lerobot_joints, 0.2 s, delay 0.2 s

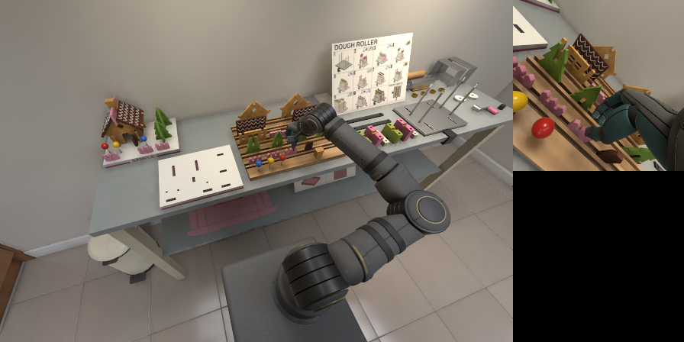R joints 90 84 103 111 -95 66 25, 495 -158 937, 0 0 -100, 100 0 0, 16, tips 13 25 105, 18 54 105, 3 53 105. Torso joints 506. Base. Head -18 52. Camera 11 134 1472, 59 -19 -79, -31 -95 0
{"j1.pos": 89.5, "j2.pos": 84.2, "j3.pos": 103.4, "j4.pos": 110.7, "j5.pos": -94.6, "j6.pos": 66.3, "j7.pos": 24.8, "grip.pos": 20, "thumb_x.pos": 12.8, "thumb_y.pos": 25.0, "thumb_z.pos": 104.6, "index_x.pos": 17.7, "index_y.pos": 53.5, "index_z.pos": 104.8, "middle_x.pos": 3.5, "middle_y.pos": 53.4, "middle_z.pos": 105.0, "t1.pos": 506.5, "forward.pos": 0.0, "left.pos": 0.0, "turn_left.pos": 0.0, "pan.pos": -18.0, "tilt.pos": 52.0}

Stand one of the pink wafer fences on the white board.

{"j1.pos": 90.0, "j2.pos": 85.1, "j3.pos": 101.5, "j4.pos": 111.7, "j5.pos": -96.2, "j6.pos": 64.8, "j7.pos": 25.4, "grip.pos": 20, "thumb_x.pos": 13.0, "thumb_y.pos": 25.0, "thumb_z.pos": 104.7, "index_x.pos": 17.7, "index_y.pos": 53.6, "index_z.pos": 104.8, "middle_x.pos": 3.5, "middle_y.pos": 52.7, "middle_z.pos": 105.0, "t1.pos": 506.3, "forward.pos": 0.1, "left.pos": 0.1, "turn_left.pos": 0.0, "pan.pos": -18.0, "tilt.pos": 51.9}
